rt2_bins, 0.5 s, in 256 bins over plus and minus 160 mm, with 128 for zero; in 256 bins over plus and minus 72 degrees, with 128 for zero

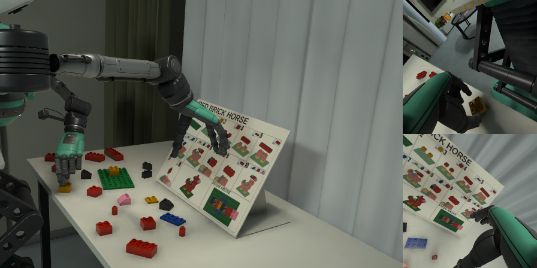R 474 -365 219, 0 0 -100, 100 0 0, 96, tips 15 -12 123, 21 106 124, 4 106 125, -13 107 122, -28 104 102. L 241 6 40, -1 0 -100, 46 89 0, 26, tips 15 -18 124, 15 -75 126, 7 -43 74, -10 -40 66, -21 -39 60. Camera -11 -1219 537, 48 83 -27, 87 -49 6

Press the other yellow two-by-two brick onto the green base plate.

0 128 128 128 128 128 128 0 128 128 128 128 128 128 128 128 128 128 128 128 128 128 128 128 128 116 128 128 127 221 128 123 128 128 134 128 128 128 128 128 128 128 128 128 128
